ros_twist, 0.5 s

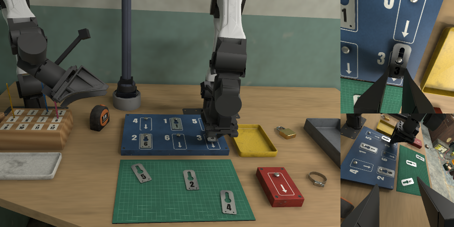R 252 -42 175, 19 83 -53, 81 18 56, 75. L 258 259 40, -3 0 -100, 0 100 0, 29. Camera 929 66 478, -87 9 -48, 7 100 5

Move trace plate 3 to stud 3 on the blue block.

right_twist: {linear: {x: 0.000, y: 0.000, z: 0.000}, angular: {x: 0.00, y: 0.00, z: 0.00}}
right_gripper: {position: 0.075}
left_twist: {linear: {x: -0.002, y: 0.000, z: -0.016}, angular: {x: 0.00, y: 0.00, z: 0.00}}
left_gripper: {position: 0.024}
